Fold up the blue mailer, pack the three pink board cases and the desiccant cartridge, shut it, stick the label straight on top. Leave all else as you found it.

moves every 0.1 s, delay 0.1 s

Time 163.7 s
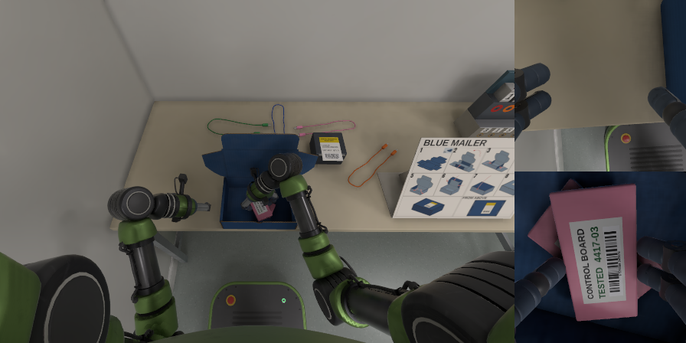C558 R501687331497600506592500540055t500464645i512536646m488536646e550656258 L448666324500588547598508484075t500546646i512454647m488454647e449655226 E500558

Rt500495500i500505500m500506500
hold
Rt500497500m500502500
hold
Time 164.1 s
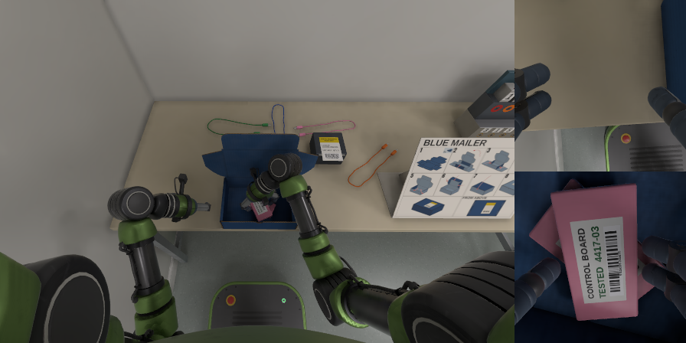C558 R501687331497600506592500540065t500459645i512541646m488541646e550656258 L448666324500588547598508484075t500546646i512454647m488454647e449655226 E500558

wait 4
R501500500 L501500499
hold
hold
hold
R501489499
R501478499m500500501
R501468499
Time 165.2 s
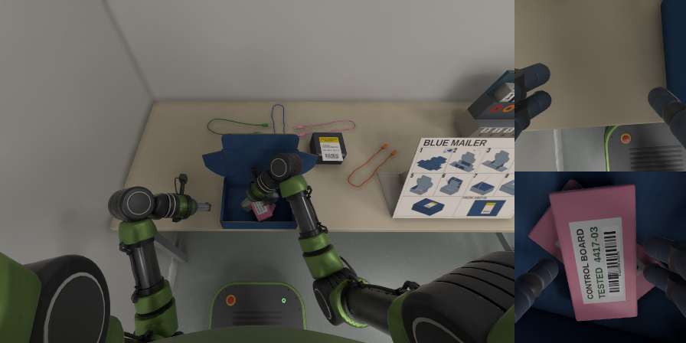C558 R501686331497600506592500540066t500458645i512541646m488541646e549656259 L448666324500588547598508484075t500546646i512454647m488454647e449655225 E500558

R502464499501501500500t500497500i500503500m500503500
R508464498504502501500
R517466496507504503500t500496500i500504500m500504500
R533471493510506504500t500496500i500504500m500504500
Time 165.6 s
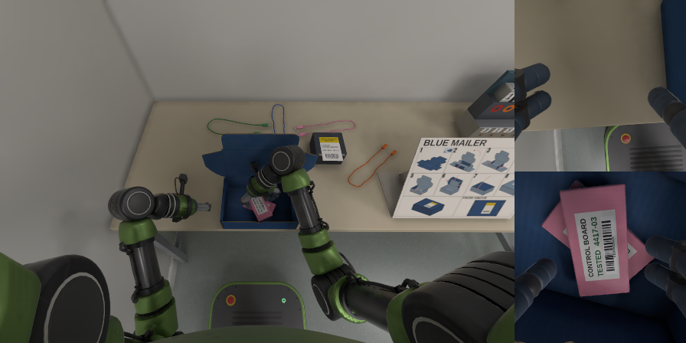C558 R502675331497600508592500539070t500456645i512543646m488543647e549656260 L448666324500588547598508484075t500546646i512454647m488454647e449655225 E500558

R548475490512507504500t500496500i500504500
R562481487513508503500t500495500i500505500m500505500
R570485486514509502500
R574490485514509501500t500495500i500505500m500505500
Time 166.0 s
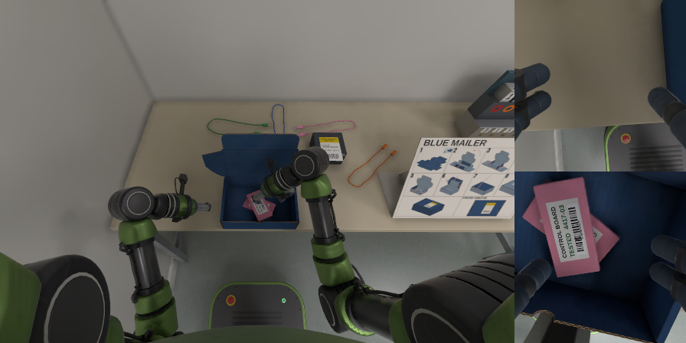C558 R517668329493598521595500532080t500451645i512548647m488548647e554657249 L448666324500588547598508484075t500546646i512454647m488454647e449655225 E500558

R574494486514509501500
R571497486514509499500t500494500i500506500m500506500
R566500487513508498500t500496500i500504500m500504500
R554503489512507497500t500494500i500506500m500506500
